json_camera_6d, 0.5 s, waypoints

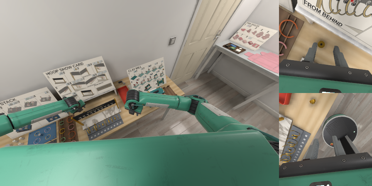R -36 147 676, 0 58 82, 94 28 -20, 37. L -513 139 820, -24 33 91, 66 -63 40, 44. Base. Camera 838, 0 -58 -82
{"right": {"position": [-0.036, 0.147, 0.676], "rotation": [0.346, -0.765, 0.544, 0.938, 0.281, -0.201], "gripper": 0.037}, "left": {"position": [-0.513, 0.139, 0.820], "rotation": [-0.709, -0.701, 0.072, 0.664, -0.631, 0.401], "gripper": 0.044}, "base": [0.000, 0.000, 0.000]}

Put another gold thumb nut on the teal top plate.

{"right": {"position": [-0.036, 0.147, 0.676], "rotation": [0.345, -0.765, 0.543, 0.939, 0.281, -0.200], "gripper": 0.037}, "left": {"position": [-0.522, 0.183, 0.873], "rotation": [-0.715, -0.696, 0.069, 0.658, -0.636, 0.404], "gripper": 0.044}, "base": [0.000, 0.000, 0.000]}
